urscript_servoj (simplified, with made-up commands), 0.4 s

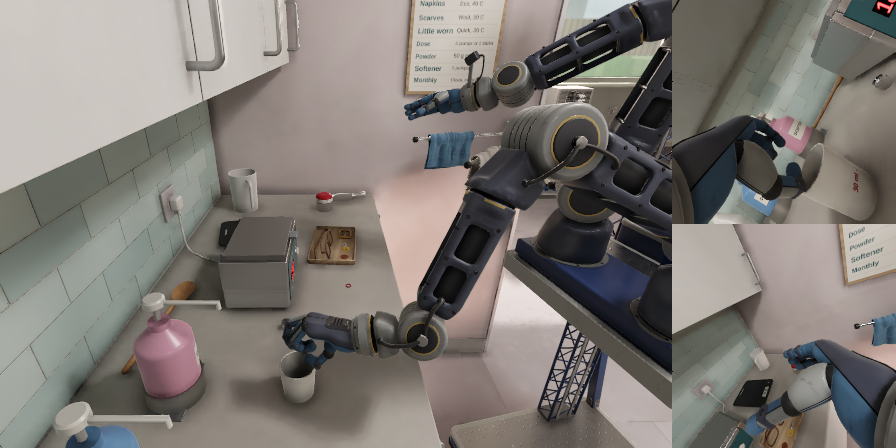R joints 39 -22 5 143 44 -15 44, 525 -363 415, 93 -10 -36, -14 -99 -8, 81, tips 13 -10 103, 18 89 104, 3 90 105, -11 90 102. L joints -15 56 -14 99 -20 -54 9, 875 24 92, 63 -10 -77, -67 43 -61, 16, tips 14 -19 90, 14 -60 92, 5 -37 61, -8 -34 55. Torso joints 627. Camera 912 493 562, -20 -88 -44, -98 22 0
right: servoj([0.6780, -0.3922, 0.0808, 2.5039, 0.7602, -0.2562, 0.7665])
right: rq_move(0)
right: set_thumb([0.013, -0.010, 0.103])
right: set_index([0.018, 0.089, 0.104])
right: set_middle([0.003, 0.090, 0.105])
right: set_ring([-0.011, 0.090, 0.102])
left: servoj([-0.2549, 0.9745, -0.2523, 1.7263, -0.3575, -0.9469, 0.1487])
left: rq_move(203)
left: set_thumb([0.014, -0.019, 0.090])
left: set_index([0.014, -0.060, 0.092])
left: set_middle([0.005, -0.037, 0.061])
left: set_ring([-0.008, -0.034, 0.055])
set_torso([0.627])

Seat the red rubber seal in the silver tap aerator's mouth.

left: servoj([-0.3050, 0.9274, -0.2383, 1.7677, -0.3391, -0.8660, 0.1471])
left: rq_move(204)
left: set_thumb([0.014, -0.019, 0.091])
left: set_middle([0.005, -0.037, 0.062])
